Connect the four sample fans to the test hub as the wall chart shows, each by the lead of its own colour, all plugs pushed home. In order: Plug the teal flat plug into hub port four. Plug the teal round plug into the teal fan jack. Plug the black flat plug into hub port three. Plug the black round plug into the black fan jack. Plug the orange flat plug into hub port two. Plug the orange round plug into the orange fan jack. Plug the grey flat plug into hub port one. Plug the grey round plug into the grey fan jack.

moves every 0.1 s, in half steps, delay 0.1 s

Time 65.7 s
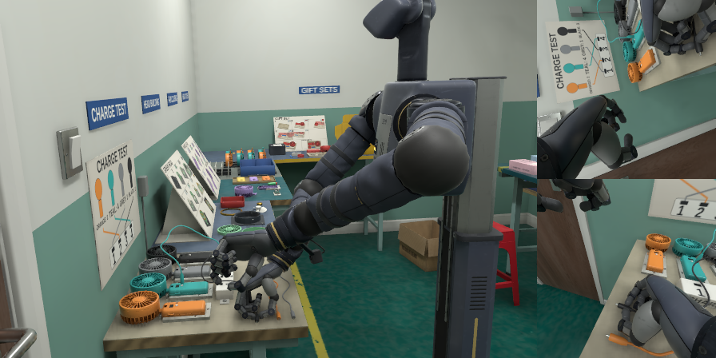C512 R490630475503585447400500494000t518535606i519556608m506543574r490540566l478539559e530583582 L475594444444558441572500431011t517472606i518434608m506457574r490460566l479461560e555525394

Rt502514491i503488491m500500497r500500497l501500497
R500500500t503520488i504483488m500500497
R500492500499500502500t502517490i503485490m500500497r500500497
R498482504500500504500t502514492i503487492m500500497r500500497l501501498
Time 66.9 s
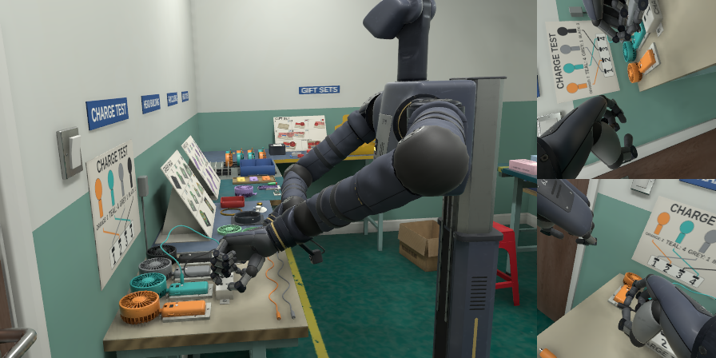C512 R477608497465586462415454474000t518537606i519555608m506544564r490541557l479541552e522572602 L475594445443558441572500431011t517472606i518434608m506457574r490460566l479461560e554526395

R453470582518484545500t502511494i502489493l500501499e504468578 L478506558499512502500
R453472582518486545500t501509495i501491494m500501499r499501499e509468573 L470508579498518504500
R451476581521486544500t502511494i502489493r499501499 L464506592498520504500
R452482579526486537500t502513493i503487492 L464506596498520504500
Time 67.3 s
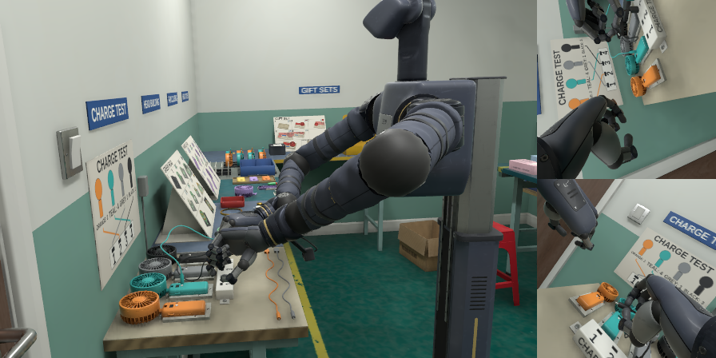C512 R466601515442575469438434456000t518537606i519555607m506545562r490542556l478542551e523564619 L469595461436556448563500423011t517472606i518434608m506457574r490460566l479461560e540527402

R451488576535490528500t502515491i503485490r500502499 L463508598498520504500e426510555
R452494575540494522500i503486490 L463508598498522504500e431508560
R451498572545498518500t501510495i502490494 L463508598498522504500e437508560
R452502570548500515500t501508496i501492495 L464508596499520502500
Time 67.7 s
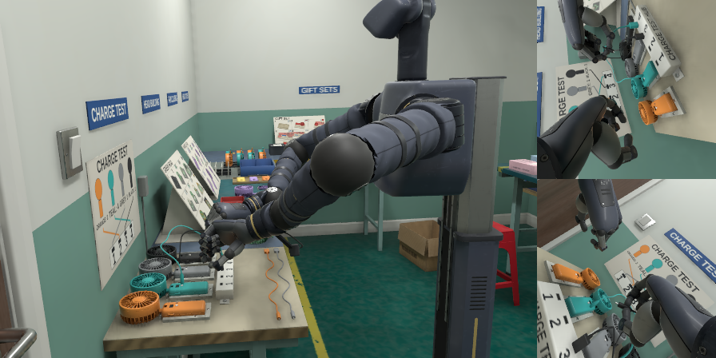C512 R455599533429570488453441434000t518537606i519555608m506545562r490543555l478542551e523554628 L460597483427553457550500414011t517472606i518434608m506457574r490460566l479461560e525530415

R454504571551500514500e484440514 L464508596499520502500
R453504573551498514500e484440510 L464508596498522504500
R453502573551500514500t501509495i502491494e488450507 L463508598500522504500
R453504573549500513500t501508496i502492495e489458504 L461508597498522504500
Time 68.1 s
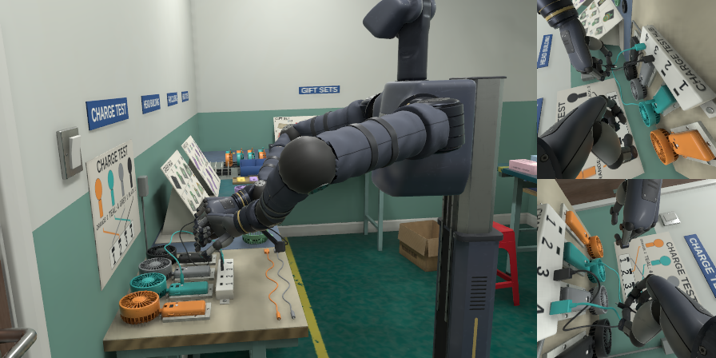C512 R444600550422561513459466415000t518537606i519555608m506545562r490543555l478542551e520542630 L452599505420551469536500407011t517472606i518434608m506457574r490460566l479461560e514532430

R456508567548500512500t501509495i502491494e489464499 L464508592498520504500
R461512561543500512500t501508496i501492495e491474496 L468506584499518502500
R472518544531500509500i501492495 L475504564499514502500
R481524529520500505500 L484502541501510503500
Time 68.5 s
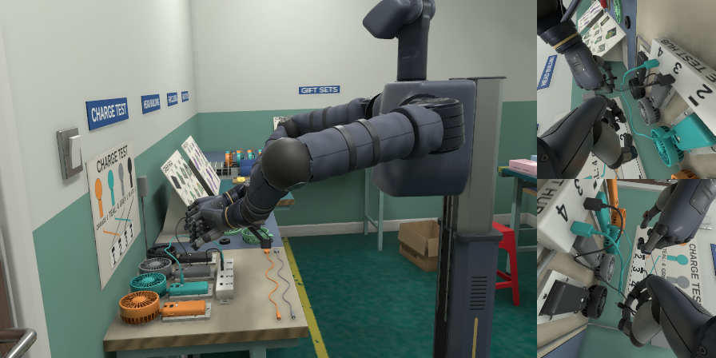C512 R436601563417548529461488409000t518537606i519555608m506545562r490543555l478542551e518537630 L445600523416549478525499403011t517472606i518434608m506457574r490460566l479461560e509534441

R492524512 L495502520502506501500
R499516502
R501508498500500500500
hold
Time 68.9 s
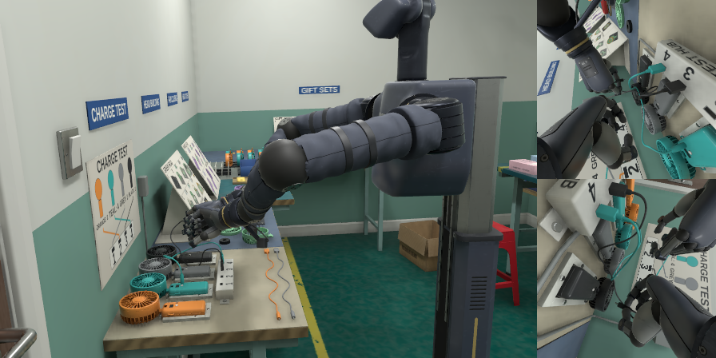C512 R434606565417545532461494408000t518537606i519555608m506545562r490543555l478542551e518539629 L443600526415549481522500402011t517472606i518434608m506457574r490460566l479461560e508535445

hold
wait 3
L499500497
hold
L501500498
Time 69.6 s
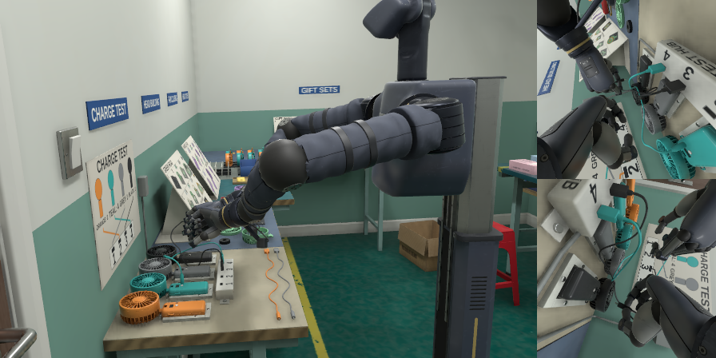C512 R434606565417545532461493408000t518537606i519555608m506545562r490543555l478542551e518539629 L443600526415549481522500402011t517472606i518434608m506457574r490460566l479461560e508535445

hold
hold
R500510500
R497520501
R497530501
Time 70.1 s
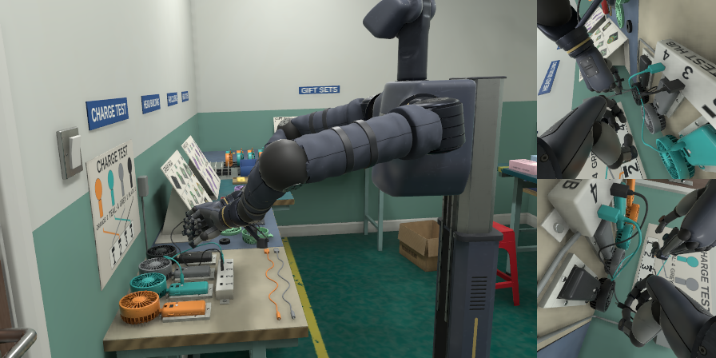C512 R434608565417545532461494408000t518537606i519555608m506545562r490543555l478542551e518541628 L444600526415549481522500402011t517472606i518434608m506457574r490460566l479461560e508535444

R497534501
R499532502502500501500e497516488
R499526502
R500520500
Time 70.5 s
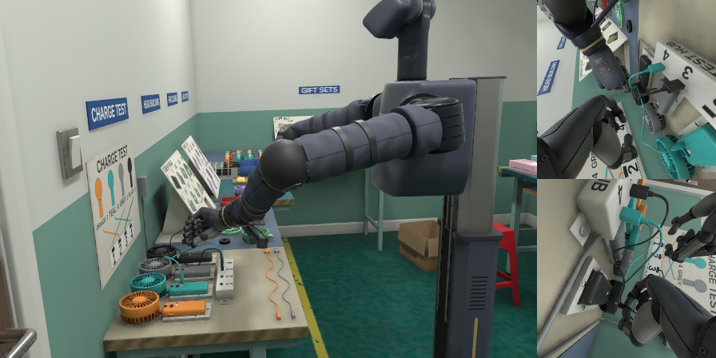C512 R433614566417545532461494408000t518537606i519555608m506545562r490543555l478542551e518545626 L443600526415549481522500402011t517472606i518434608m506457574r490460566l479461560e508535444

R500516500
R500510500
R500508500
R500506500
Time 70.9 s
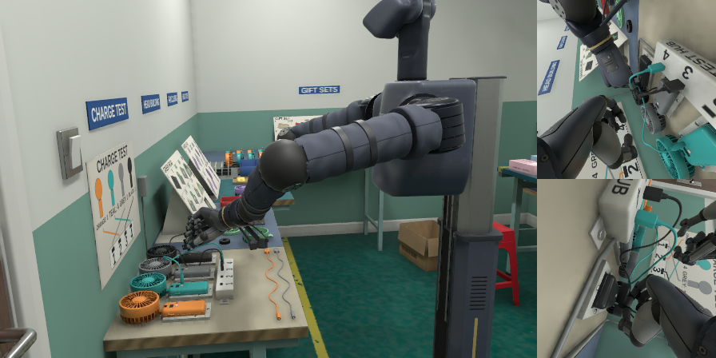C512 R433617566417545532461494408000t518537606i519555608m506545562r490543555l478542551e518546625 L443600526415549481522500402011t517472606i518434608m506457574r490460566l479461560e508535444

R501506498
R504506497t501510494i502490493
R506506496t502512493i503488492
R511508496t502515491i503485490
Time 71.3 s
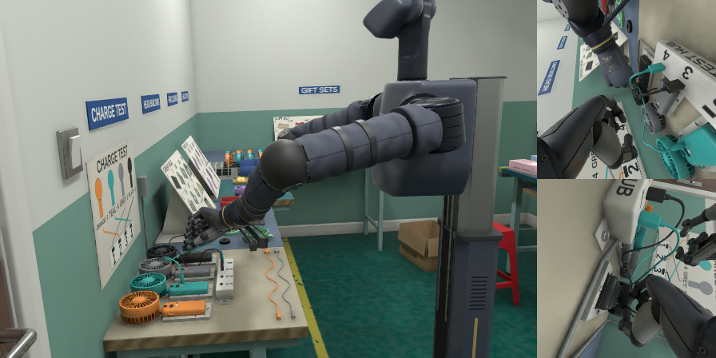C512 R433618565416545532461494408000t517537606i521555608m506545562r490543555l478542551e518547625 L444600526415549481522500402011t517472606i518434608m506457574r490460566l479461560e508535444

R512508497t503517489i502483488
R511508496t504519488i504481487
Rt504520487i505480486
hold
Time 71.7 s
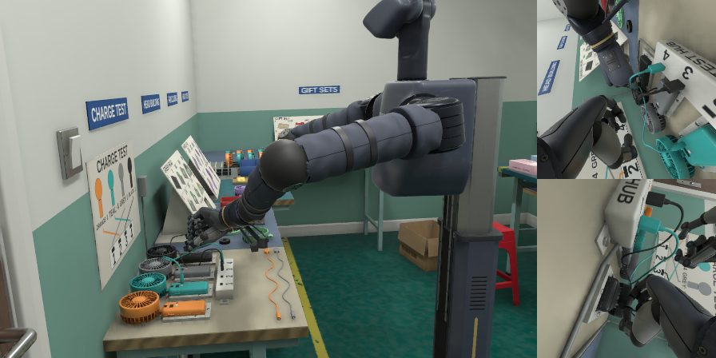C512 R434618565416544532461494408000t517537606i519555608m506545562r490543555l478542551e518548625 L444600526415549481522500402011t517472606i518434608m506457574r490460566l479461560e508535444

hold
R507512499
R507514499
R510516498
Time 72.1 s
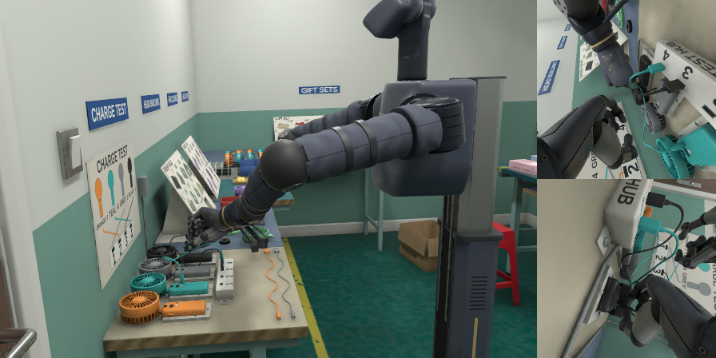C512 R435619565416544532461494408000t516537606i519555608m506545562r490543555l478542551e518548625 L444600526415549481522500402011t517472606i518434608m506457574r490460566l479461560e508535444

R510520498t505521486i505479484
R509520500
R511520501
R509516500
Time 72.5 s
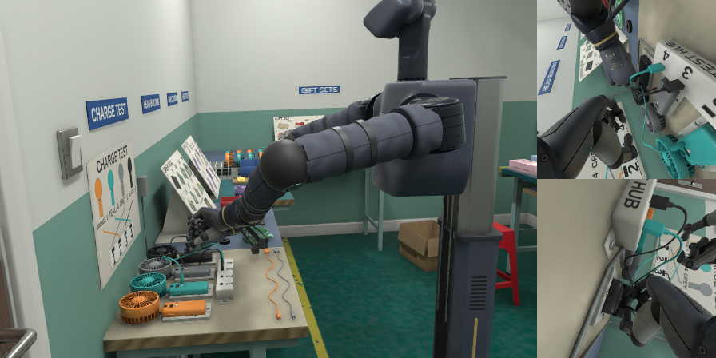C512 R435620565416544532461493408000t516537606i519555609m506545562r490543555l478542551e519549625 L444600526415549481522500402011t517472606i518434608m506457574r490460566l479461560e508535444

R509516500500498496500
hold
hold
R506508501t505521486i505479484
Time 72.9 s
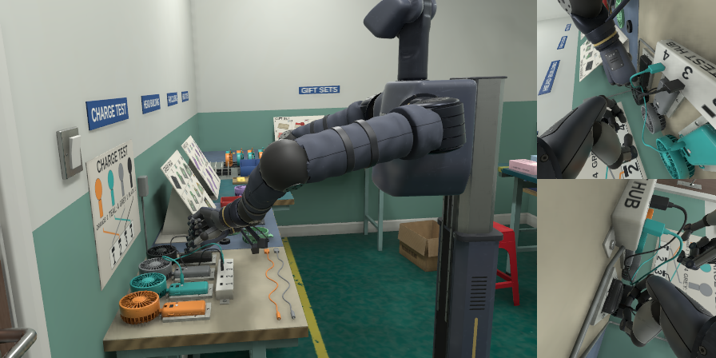C512 R435620565416544532462494408000t516538606i519555609m506545562r490543555l478542551e519549625 L444600526415549481522500402011t517472606i518434608m506457574r490460566l479461560e508535444

R503502499t504515491i504485489m500499503r500499502l500499501
R502500501t502503498i501497495m500499506r500498506l501498506
R502498501t502495500i500506498m500499510r500499506l500499506
Rt501493501i499508499m500499505r500498508l501498507
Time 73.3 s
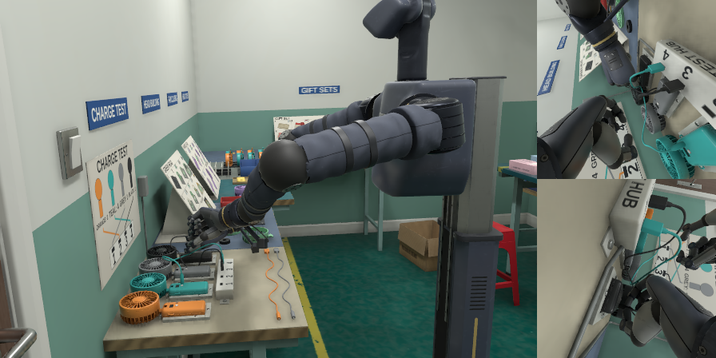C512 R435620565417545532462494408000t516537606i519555609m506544565r490542558l478541552e519548625 L443601526415549481522500402011t517472606i518434608m506457574r490460566l479461560e508535444

R500498500t501492501i499508500m500500502
R498498499t500496501i499504501m500500502
R501498498t500499500m500499503r500500502l500500501
R506494496i500499500m500500504r500500501
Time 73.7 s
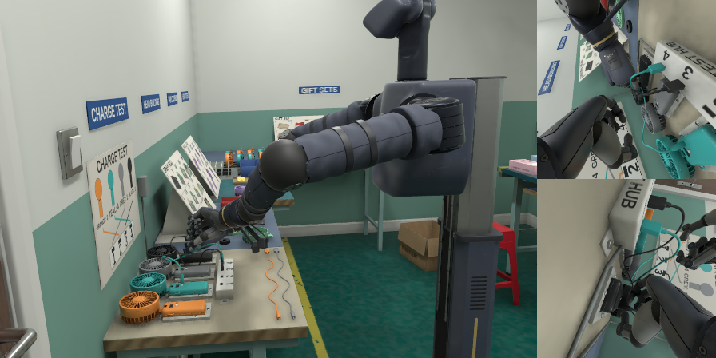C512 R435620565417546532462494408009t518530607i518564608m507544571r490540565l479539559e519548625 L443600526415549481522500402011t517472606i518434608m506457574r490460566l479461560e508535444

R511486496t500501500
R520474496e497478510 L507498504504496495500
R530460499 L518498509511490492500
R534442508 L531496519520484486500
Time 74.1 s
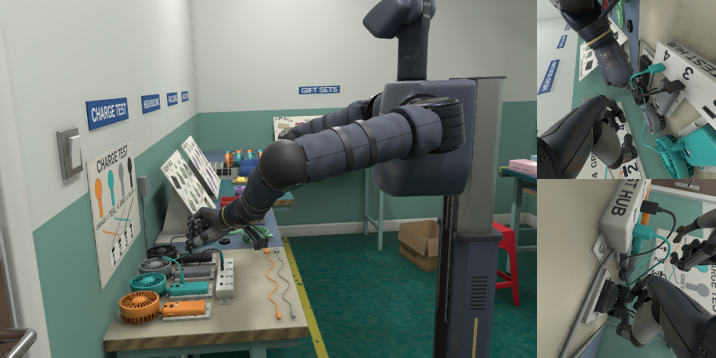C512 R438615564417545532462494408008t518531607i518563608m507544574r490540566l479539560e519544628 L444600526416551480524502403011t517472606i518434608m506457574r490460566l479461560e508535445

R538432523500502500500 L542496527530478479500e501518507
R538430545499504497500 L548494530534474476500e500516509
R537438565500508496500 L549494531534474476500
R536454582499512493500e552454563 L549496531535472475500
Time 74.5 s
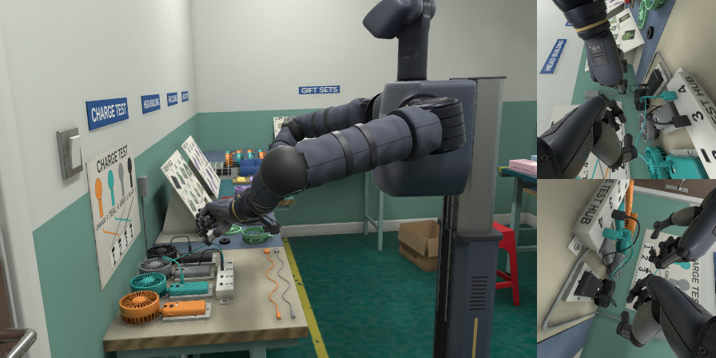C512 R446603569417546533461494408007t518531607i518563608m507544574r490540566l479539560e523536637 L453600531427566480539516409011t517472606i518434608m506457574r490460566l479461560e508538446

R537472594500516491500e556460559 L550496529535472475500
R535480602499518488500e564468556 L550496529535472475500
R534482603499518488500e571470555 L549496528535472475500
R532482598498518490500 L549498528535474475500
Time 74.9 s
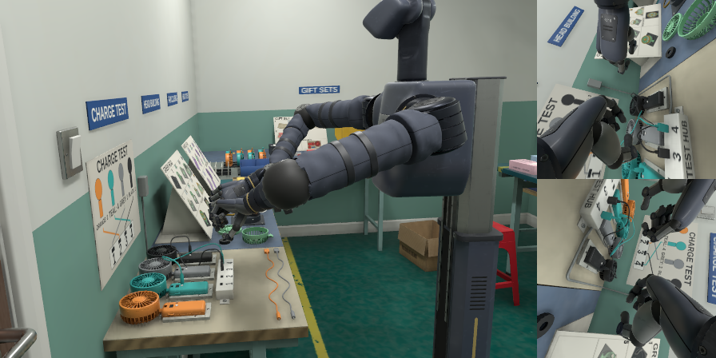C512 R455595592426552542449497414007t518531607i518563608m507544574r490540566l479539560e540526653 L466600539448585488564529429011t517472606i518434608m506457574r490460566l479461560e510547448

R532484589500516491500 L549498526535474475500
R522488569499512493500e559498529 L549498526535472475500
R514492545500508496500e540504518 L549498526534472476500
R507496521 L549500526535472475500
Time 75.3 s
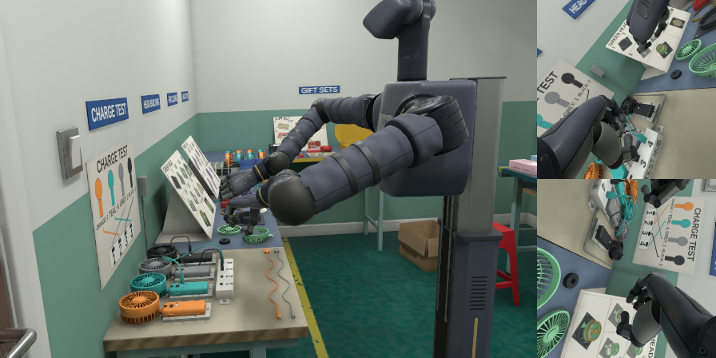C512 R461592610434557549440499420007t518531607i518563608m507544574r490540566l479539560e553524660 L478600546467594504582531452011t517472606i518434608m506457574r490460566l479461560e513557451

L548500526535472475500
L550500525535472475500e519542516
L550500525535474475500
R500500500 L544508528532476476500
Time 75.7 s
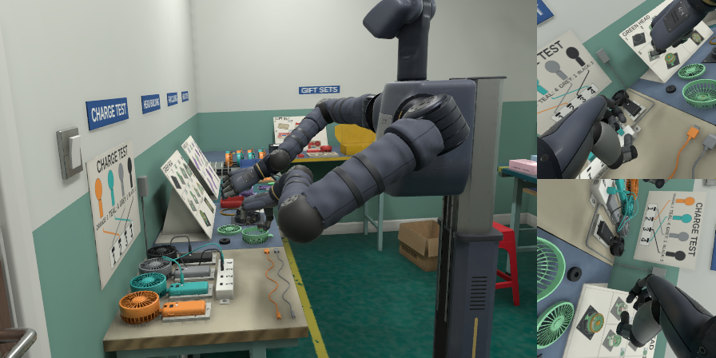C512 R462592612434557550440500420007t518531607i518563608m507544574r490540566l479539560e554524660 L489599552483595524595522479011t517472606i518434608m506457574r490460566l479461560e517566454

L537520529528476478500
L524536534527478482500
L509552536523482485500
L500560536520484486500e529536523
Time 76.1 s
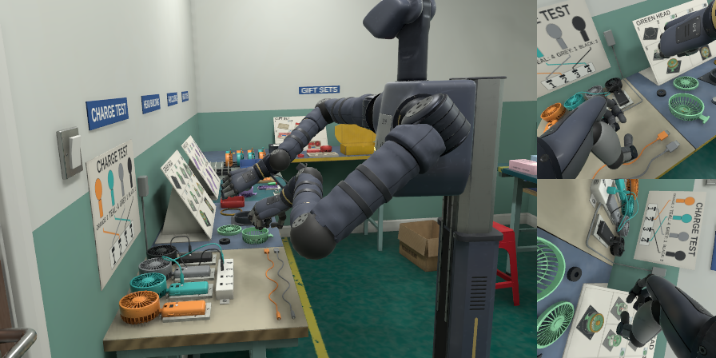C512 R462591612434557550440500420007t518531607i518563608m507544574r490540566l479539560e554524660 L496604559491591541599510498011t517472606i518434608m506457574r490460566l479461560e523575458

L499560535517486488500e524530523
L498548526512490493500
L498530517509494495500
L498514508
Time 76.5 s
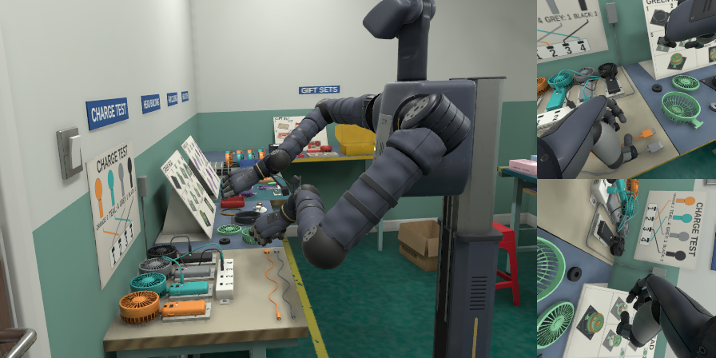C512 R462592612435557550440500420007t518531607i518563608m507544574r490540566l479539560e554524660 L496617567495585552600500509011t517472606i518434608m506457574r490460566l479461560e529583464

hold
hold
hold
L500508509500500496500
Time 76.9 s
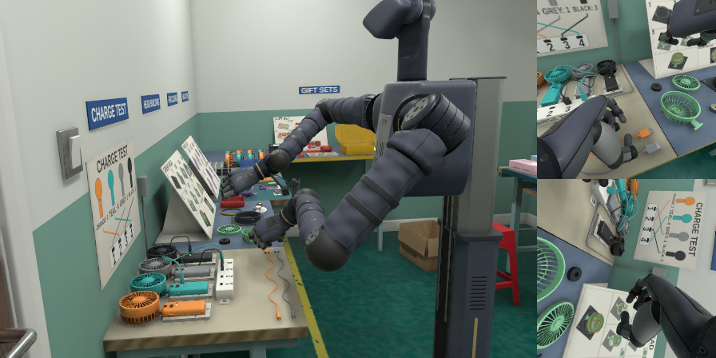C512 R462592612434557550440500420007t518531607i518563608m507544574r490540566l479539560e554524660 L496618568495585553600500510011t517472606i518434608m506457574r490460566l479461560e530583464

L498518521501498489500
L495530533503498486500
L492536539503498484500
L495536529502498487500e500500531
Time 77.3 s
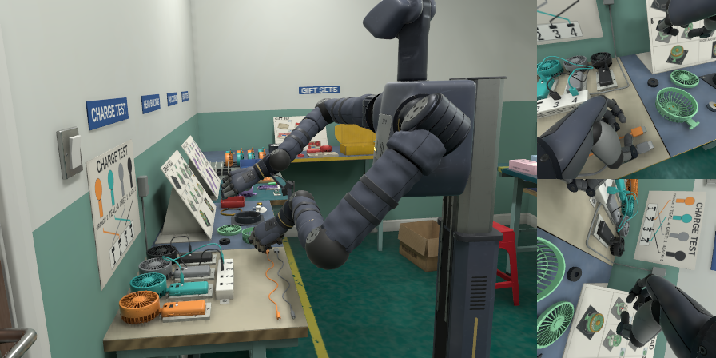C512 R462592612435557550440500420007t518531607i518563608m507544574r490540566l479539560e554524660 L495624574503584554599489511011t517472606i518434608m506457574r490460566l479461560e530584471

L498530517502498492500
L499520506
L499514502500500500500
L494508499498500504500
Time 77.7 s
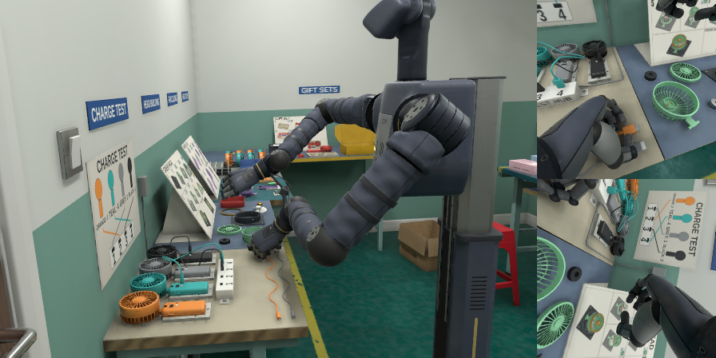C512 R462591612434557550440500420007t518531607i518563608m507544574r490540566l479539560e554524660 L495629577506584555598486512011t517472606i518434608m506457574r490460566l479461560e531585473

L487502498498500508500
L481502497498500513500
L479504497498500513500
L484504497498500513500
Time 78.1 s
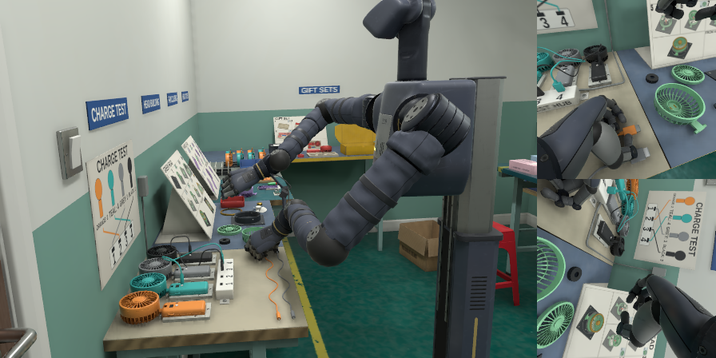C512 R462592612434557550440500420007t518531607i518563608m507544574r490540566l479539560e554524660 L491629576499584553599494512012t518472606i518434608m506457574r490460566l479461560e531584474

L490506497498500513500
L496508500
L500508500
L500508500499500502500t498500500
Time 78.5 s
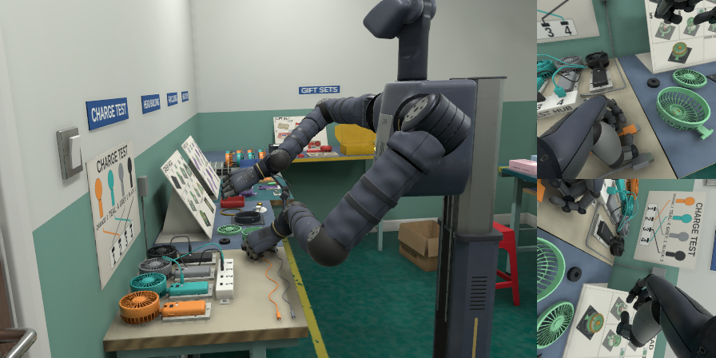C512 R462591611434557550440500420007t518531607i518563608m507544574r490540566l479539560e554524660 L489629576495585553599499512011t519471606i518434608m506457574r490460566l479461560e531585474

hold
L503506499t497500501
Lt497501501
Lt497501501
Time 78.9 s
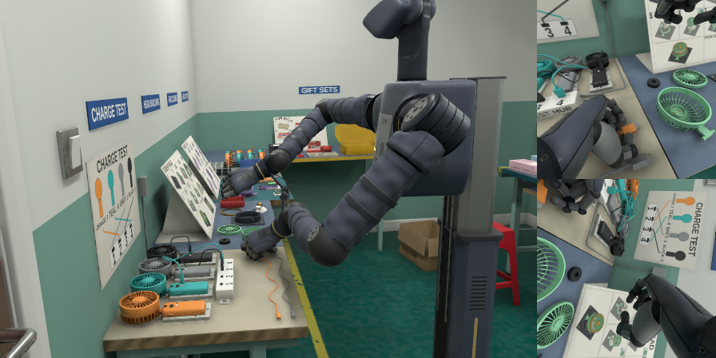C512 R462592612434557550440500420007t518531607i518563608m507544574r490540566l479539560e554524660 L489630576494585553599499512010t518470606i518434608m506457574r490460566l479461560e531585474

L504506500500500500500t497502501
L503504499501500494500
L500504500500500487500
Lt499502500
